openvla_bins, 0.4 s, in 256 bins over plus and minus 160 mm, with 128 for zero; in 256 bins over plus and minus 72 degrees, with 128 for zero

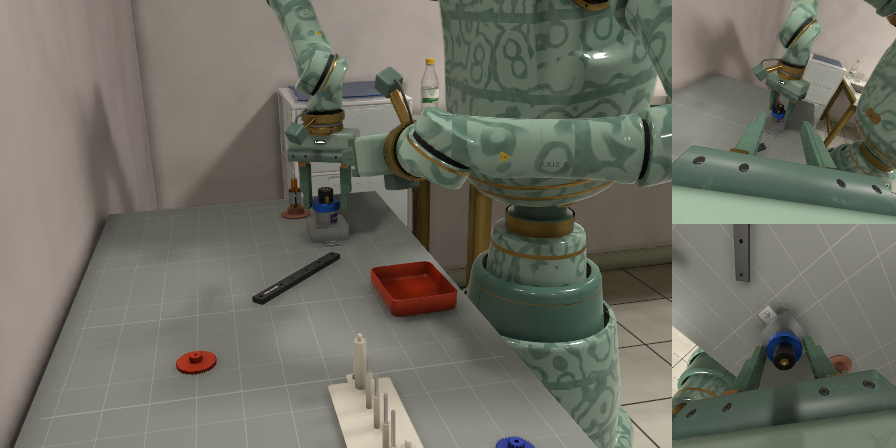R -16 -37 1103, 3 94 34, -97 -5 25, 53. L 44 -93 897, -33 -6 94, 93 -15 32, 48. Base. Camera 399, -3 -94 -34

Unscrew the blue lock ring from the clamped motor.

128 129 127 130 173 143 137 128 128 128 128 128 128 111 128 128 128
